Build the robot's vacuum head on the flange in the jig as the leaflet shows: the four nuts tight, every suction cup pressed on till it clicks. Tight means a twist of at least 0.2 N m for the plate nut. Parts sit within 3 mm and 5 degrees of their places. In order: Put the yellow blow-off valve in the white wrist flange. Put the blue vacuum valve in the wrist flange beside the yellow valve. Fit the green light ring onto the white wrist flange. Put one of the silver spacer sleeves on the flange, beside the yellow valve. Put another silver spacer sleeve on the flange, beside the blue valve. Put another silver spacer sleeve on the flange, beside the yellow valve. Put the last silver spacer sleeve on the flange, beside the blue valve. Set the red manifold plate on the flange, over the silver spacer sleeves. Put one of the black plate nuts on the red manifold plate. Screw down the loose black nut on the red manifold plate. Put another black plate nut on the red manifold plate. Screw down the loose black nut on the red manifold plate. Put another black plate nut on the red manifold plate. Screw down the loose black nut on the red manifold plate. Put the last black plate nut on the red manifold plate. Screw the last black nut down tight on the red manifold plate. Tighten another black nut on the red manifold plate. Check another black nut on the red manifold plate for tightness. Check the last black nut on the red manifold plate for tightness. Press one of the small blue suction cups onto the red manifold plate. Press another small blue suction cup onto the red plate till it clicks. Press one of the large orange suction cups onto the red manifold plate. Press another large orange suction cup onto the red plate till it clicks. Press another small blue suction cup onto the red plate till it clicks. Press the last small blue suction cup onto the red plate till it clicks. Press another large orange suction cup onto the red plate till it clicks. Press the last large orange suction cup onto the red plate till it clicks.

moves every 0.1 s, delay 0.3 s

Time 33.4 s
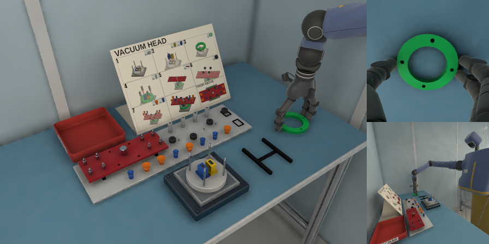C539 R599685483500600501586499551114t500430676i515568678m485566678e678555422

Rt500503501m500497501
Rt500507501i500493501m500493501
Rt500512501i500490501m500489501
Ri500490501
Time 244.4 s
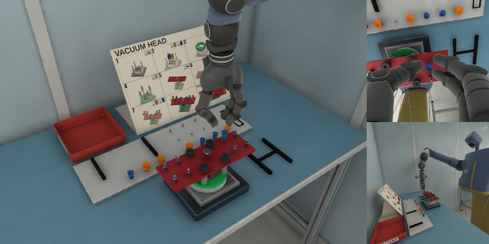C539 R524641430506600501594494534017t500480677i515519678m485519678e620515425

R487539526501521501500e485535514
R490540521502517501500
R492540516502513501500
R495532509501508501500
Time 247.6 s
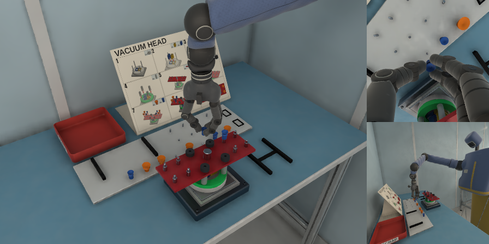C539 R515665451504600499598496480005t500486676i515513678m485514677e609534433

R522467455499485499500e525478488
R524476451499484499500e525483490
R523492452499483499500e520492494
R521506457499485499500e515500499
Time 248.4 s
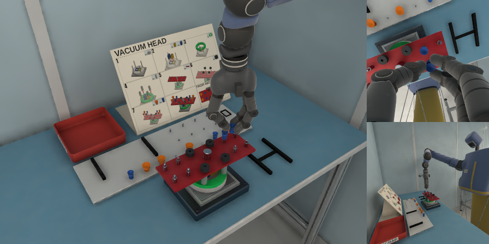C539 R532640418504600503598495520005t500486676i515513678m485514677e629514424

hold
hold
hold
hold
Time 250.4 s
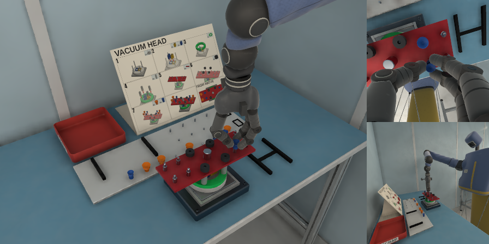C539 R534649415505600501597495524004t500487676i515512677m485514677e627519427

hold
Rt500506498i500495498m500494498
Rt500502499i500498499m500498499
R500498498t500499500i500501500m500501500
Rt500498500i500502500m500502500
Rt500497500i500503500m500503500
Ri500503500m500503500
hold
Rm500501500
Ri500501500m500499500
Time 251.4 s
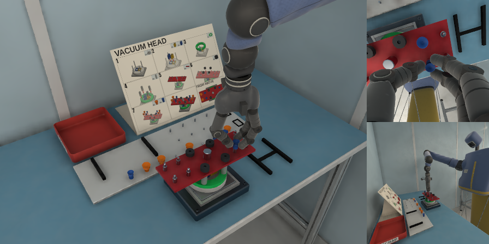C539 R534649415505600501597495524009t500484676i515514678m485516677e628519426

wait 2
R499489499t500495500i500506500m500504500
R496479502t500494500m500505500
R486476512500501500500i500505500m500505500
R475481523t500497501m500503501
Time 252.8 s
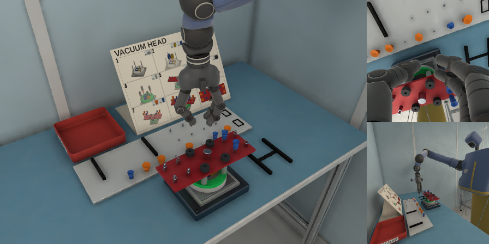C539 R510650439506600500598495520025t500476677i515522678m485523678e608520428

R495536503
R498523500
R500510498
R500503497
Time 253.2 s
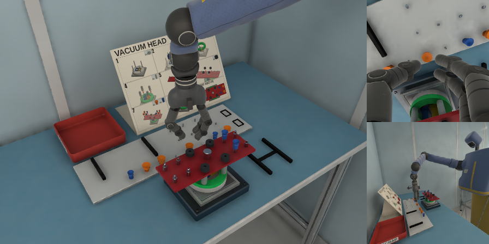C539 R504670445506600500598495518025t500476677i515522678m485523678e597534432

hold
hold
R499503499
R499508498
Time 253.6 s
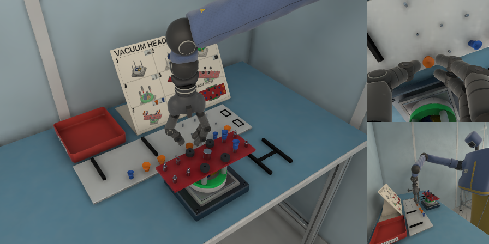C539 R503674445505600501598495518025t500476677i515522678m485523678e595538433

R499511498
R499510498t500505500i500496500m500495500e495506501
R500507499t500506500m500494500
R500504499t500506500i500496501m500494500
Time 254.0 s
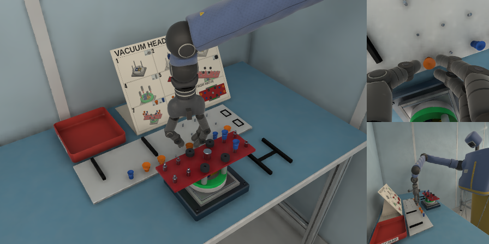C539 R503677445505600501598495518025t500476677i515522678m485523678e595540433

Rt500501499i500495500m500499499
Rt500503499i500498499m500497499
Rt500507497i500497498m500495498
Rt500508497i500497498m500494498
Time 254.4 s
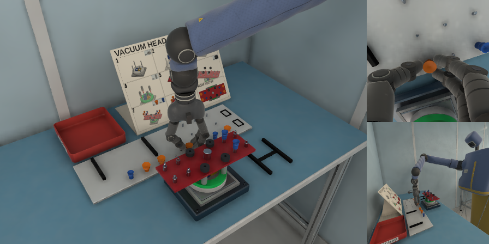C539 R503680445505600501598495518016t500480677i515519679m485519679e594541434

hold
Rt500506498i500495498
hold
hold
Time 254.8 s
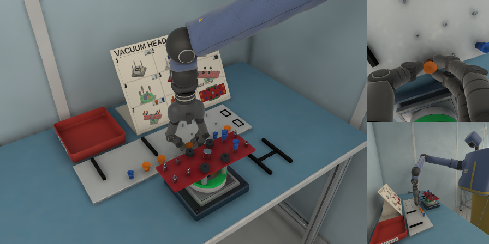C539 R503680445505600501598495518014t500482676i515519678m485518678e594541434

R500487498
R501474498
R507458495500502500500
R515449492500505499500
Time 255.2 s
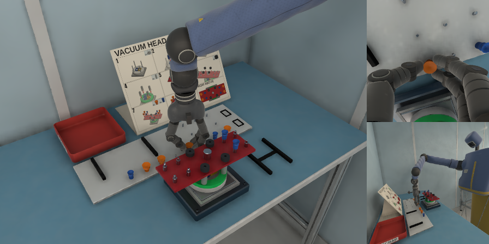C539 R503680445505600501598495518014t500482676i515518677m485518678e594541434

R524446489500508500500
R531448485499510500500t500508498m500493498e537471491
R539454483499512499500t500509497i500494498e542475491
R542460480499513499500m500492498e545482491
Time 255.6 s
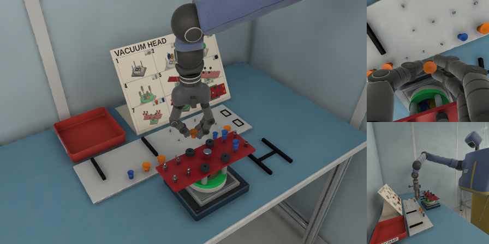C539 R508662443504600501599495514014t500482676i515518677m485518678e601532432

R544473479499514499500m500492497
R542485480499514499500
R529500486499510498500
R515509492499505498500
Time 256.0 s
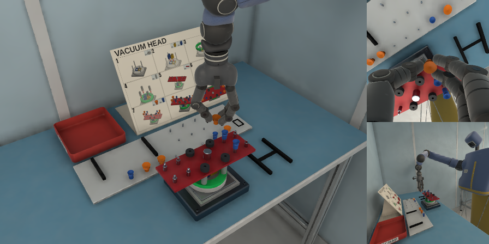C539 R524644436504600500600496496013t500482676i515518677m485518678e620521428

R505510496
hold
R501500498
hold
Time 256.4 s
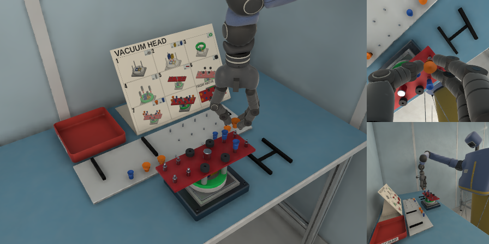C539 R535644431505600499599495484013t500482676i515518677m485518678e633521427

hold
hold
R499500499
R500501499500500502500
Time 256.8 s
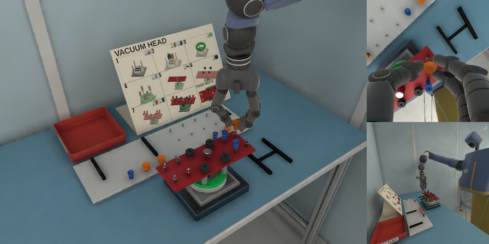C539 R536645431505600499599495484013t500482676i515518677m485518678e633522427

R501503499500500503500
R501504498
R500504498
R499503499
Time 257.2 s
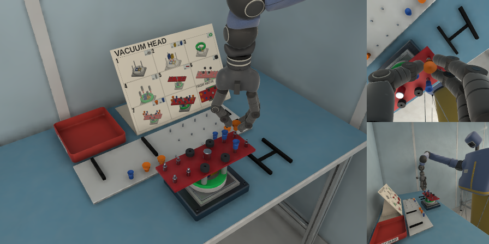C539 R536646431503600499599496484013t500482676i515518677m485518678e634523427

R499503499
R500503499
R500504499
R500504499
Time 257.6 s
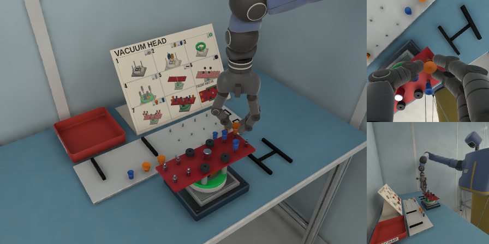C539 R536648431503600499599497484013t500482676i515518677m485518678e635525428

R500504498
R500499499
R500498499
hold
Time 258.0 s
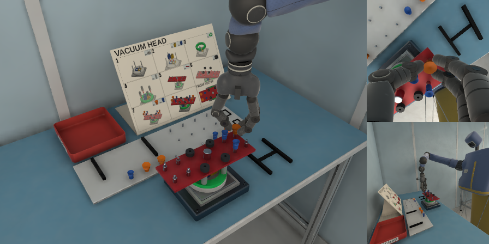C539 R536650431502600499599497484013t500482676i515518677m485517678e635526428

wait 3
Rt500506498i500496499m500495499
Rt500502500i500499500m500498500
R500498499t500499500i500501500m500501500
Rt500498500i500502500m500502500
Rt500498500i500503500m500503500
hold
Ri500501500
R499498498i500499499
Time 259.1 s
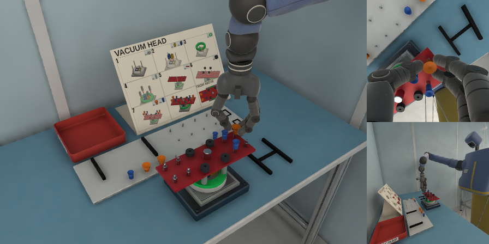C539 R536649431503600499599497484016t500480677i515519677m485519678e635526428

Rt500500499
Rt500498499i500499500
Rt500498500i500500501
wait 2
R500490499t500499500i500501500m500501500
R500481500
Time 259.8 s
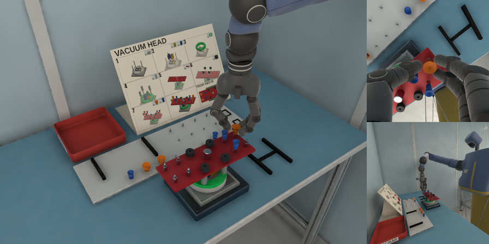C539 R536649431503600499599497484020t500478676i515520678m485521678e635526428

R499478507
R499482516t500499500i500501500m500501500
R500497528i500501500
R500512538500500499500i500501500e493509505
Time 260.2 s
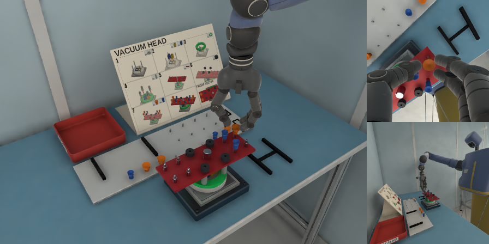C539 R536644432502600499599497484022t500477676i515521678m485522678e636524427

R500525542i500501500e488515508
R500532541e487519510
R501537538501500499500
R501539535
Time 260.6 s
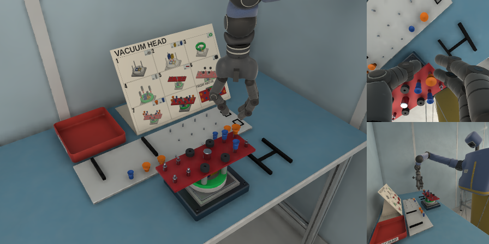C539 R536646445503600498599496484024t500476676i515522678m485522678e635524428

R500540529
R500538523
R500530514
R500520506502499500500
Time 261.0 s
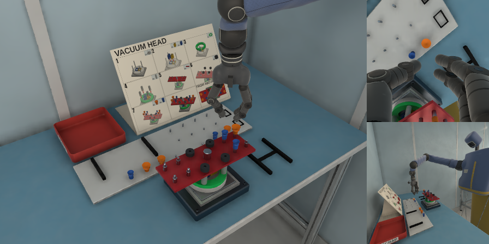C539 R536662462505600497599495484024t500476676i515522678m485523678e629533432

R500510500
hold
hold
hold
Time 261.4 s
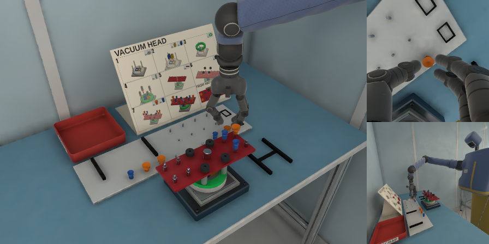C539 R537674468505600498599495484024t500476676i515522678m485523678e625541435

R498503498
R498508498
R498511498e495507502
R499510498t500504500i500496500m500495500
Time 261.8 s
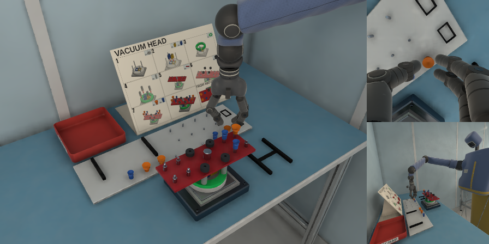C539 R537675468505600499599495484024t500476676i515522678m485523678e625542435

R500507498m500494500
R500503499t500504500i500496500
R500500499t500501500i500496500m500494499
Ri500499500m500498499
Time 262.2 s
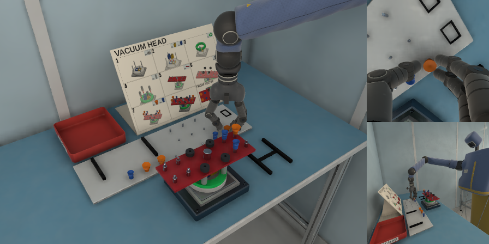C539 R536680468505600499599495484020t500478676i515521678m485520678e623544435

Rt500504499i500498499m500496499
Rt500508497i500496498m500495498
Rt500510496i500494497m500493497
Ri500494498
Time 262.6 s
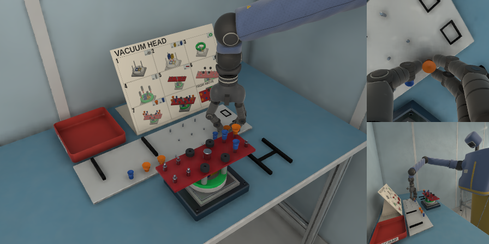C539 R536680468505600499599495484016t500479677i515518678m485517678e624544436

Ri500493498m500492497
hold
hold
hold
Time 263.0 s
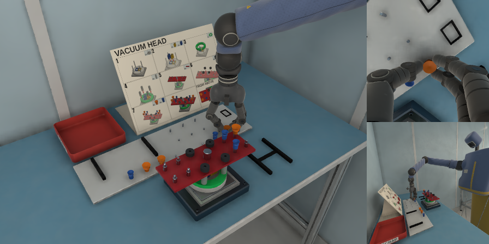C539 R536681468505600499599495484014t500481676i515518677m485517678e624544436

R499488498
R500474497
R501459493500501500500
R501450485e511473491
R502445476
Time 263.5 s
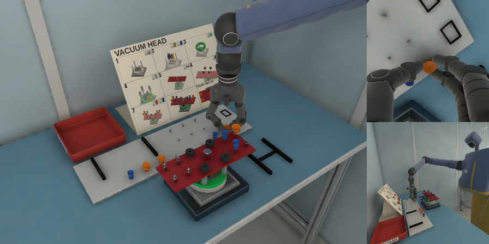C539 R536679468505600499599495484014t500481676i515518677m485516678e624544435

R503447466500501499500
R505453458500502499500
R506460452e517479489
R506468446499502499500e515482490
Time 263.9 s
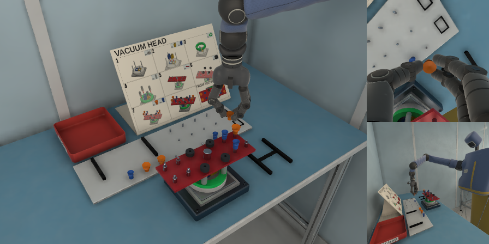C539 R537659462504600499599496484013t500481676i515518677m485516678e630532431

R507476443e513487492
R506490444499502499500e510496496
R505503449e506503500
R503513466498501499500e502509504
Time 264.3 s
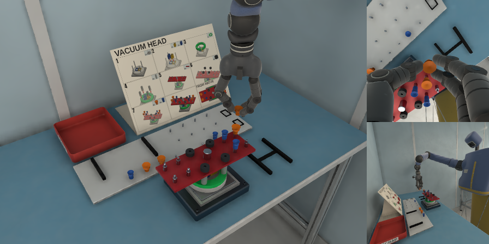C539 R540642442504600500598496481013t500481676i515518677m485516678e638522426

R502516483e499510505
R500513493e500508504
R500506496
hold
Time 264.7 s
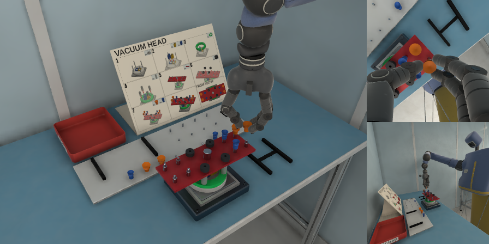C539 R542642422505600500598496479013t500481676i515518677m485516678e640521425

hold
hold
hold
hold
